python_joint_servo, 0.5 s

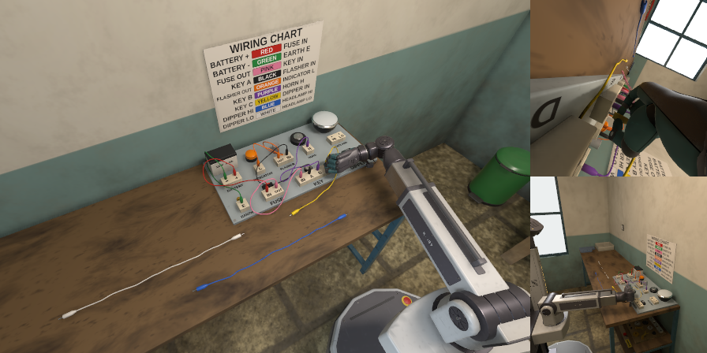R joints 11 93 89 74 -85 -164, 697 90 59, 78 53 -32, -57 82 -1, 0, tips 18 37 104, 20 57 104, 7 33 70, -7 29 64, -17 30 57. Torso joints 404. Base. Camera 97 568 841, 61 -23 -76, -38 -92 -3
arm.servo_j([0.188, 1.631, 0.089, 1.295, -1.483, -2.863])
arm.gripper.move(0.000)
arm.move_thumb(0.018, 0.037, 0.104)
arm.move_index(0.020, 0.057, 0.104)
arm.move_middle(0.007, 0.033, 0.070)
arm.move_ring(-0.007, 0.029, 0.064)
arm.move_little(-0.017, 0.030, 0.057)
torso.move(0.404)
base.move(0.000, 0.000, 0.000)

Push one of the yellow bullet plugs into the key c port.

arm.servo_j([0.188, 1.626, 0.091, 1.296, -1.481, -2.869])
arm.move_thumb(0.020, 0.049, 0.098)
arm.move_index(0.021, 0.046, 0.096)
arm.move_ring(-0.008, 0.029, 0.063)
arm.move_little(-0.016, 0.031, 0.058)
